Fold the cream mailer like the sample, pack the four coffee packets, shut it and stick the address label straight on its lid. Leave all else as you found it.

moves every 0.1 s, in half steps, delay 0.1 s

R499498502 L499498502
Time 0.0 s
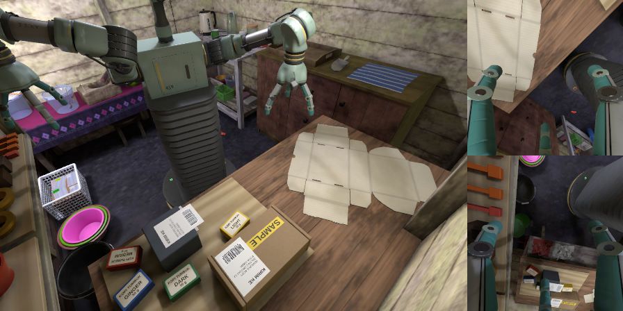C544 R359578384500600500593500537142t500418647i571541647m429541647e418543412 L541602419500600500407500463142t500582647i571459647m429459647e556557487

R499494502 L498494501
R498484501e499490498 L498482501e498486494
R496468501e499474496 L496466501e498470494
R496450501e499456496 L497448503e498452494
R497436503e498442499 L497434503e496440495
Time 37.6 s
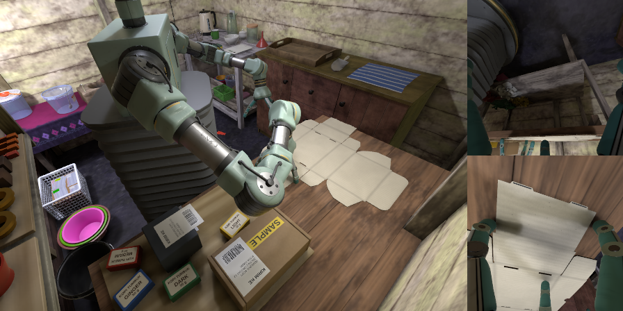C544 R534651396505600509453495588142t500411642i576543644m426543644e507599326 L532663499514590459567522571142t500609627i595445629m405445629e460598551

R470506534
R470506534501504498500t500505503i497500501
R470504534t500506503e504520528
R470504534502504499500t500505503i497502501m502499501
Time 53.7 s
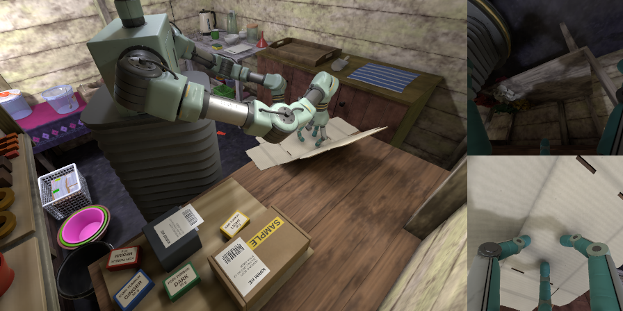C544 R573650430500600501455499589055t500465646i531518646m469518646e525591377 L552678483509590457576522561142t500609627i595445629m407446630e481608527

Ri503499502
hold
Rt500499501
Rm501499500 L507488504
L519474515500502500500
Ri503498502m502499500 L525454522502502501500
L520440519504502501500
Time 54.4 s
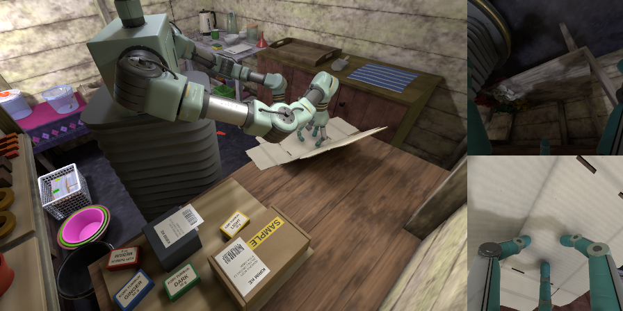C544 R573650430500600501455499590055t500465646i531518646m469518646e525591378 L553676484509590457577521560142t500609627i595445629m407446630e482606527

L511430509509502503500
Ri502498503 L504424501516500504500
L507420489522500504500
R495524489 L511420482526500505500m495498496
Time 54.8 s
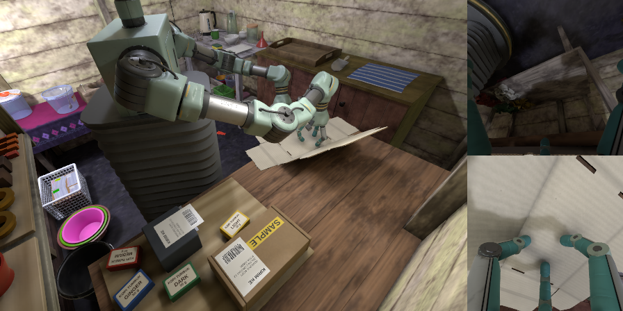C544 R573650430500600501456500590054t500465647i531518646m469518646e525591378 L555666487507592462577519561142t500609627i595445629m409447632e485600530

L516420470528500504500m493497494
Rt500499501 L517424459531500505500m492496493
Rm499500500 L523436449529500506500m492497493
L526452440525500505500m492497493
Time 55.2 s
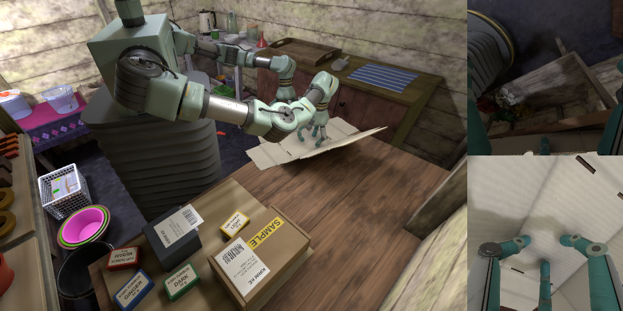C544 R573650430500600501455499589053t500465647i530518647m471517646e525591378 L557655484505597477577511563142t500609627i595445629m409446632e493592528

R497524488499502498500 L529472435518500503500m490496491
L528492433
L518504455m489496490
L501502489m490496490
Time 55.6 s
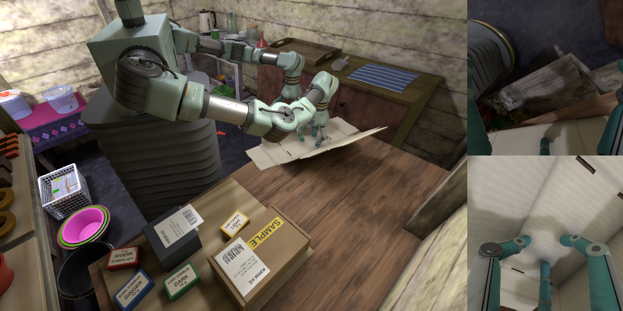C544 R573650430500600501456499590054t500465647i531518647m470517646e525591378 L561651476503599486577506564142t500609627i595445629m408446632e500589519

Rt500498500 L486502523m491497490
R495524491 L476508545496498501500
Ri502497502 L472526554489498499500m496499495
L472548554480498497500m495498494
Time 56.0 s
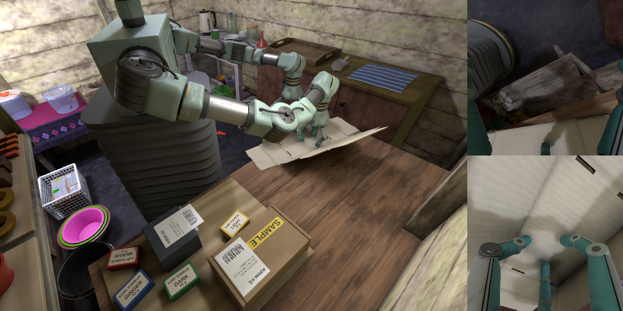C544 R573650430500600501456499590054t500465647i530518647m470517646e525591378 L560652479503599485577507564142t500609627i595445629m404446628e496590524

L478552544478500496500m494497493
L487538527m498498497
Lm500498499
Ri503498501m500501500
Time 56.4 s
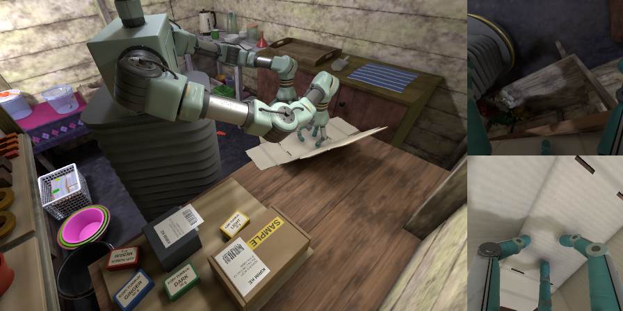C544 R573650430500600501456499590054t500465646i530517647m470517646e525591378 L556659485505597475577512563142t500609627i595445629m405447630e490595529

Lm499499499
hold
R497520490t500497501i504498502m498501501 L499496502
R496508493m498502501 L491490519
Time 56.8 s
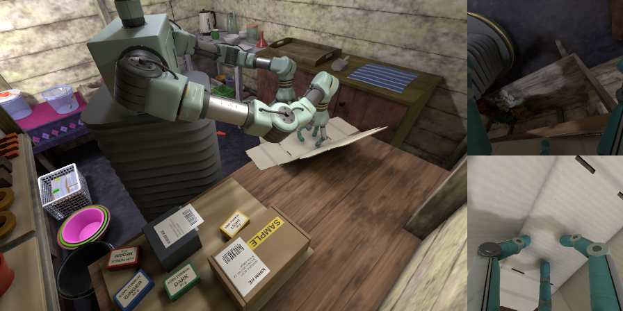C544 R573650430500600501456499590054t500465646i531518646m470517646e525591378 L556659486505597475577512563142t500609627i595445629m405445629e489595529

R497496497t500493501i508500502m494504501 L485484540
R498492507t500491501i509501502m493505501 L479478556
R497492518 L478476561
R496494530t500495500i513505501m492505500 L480480546
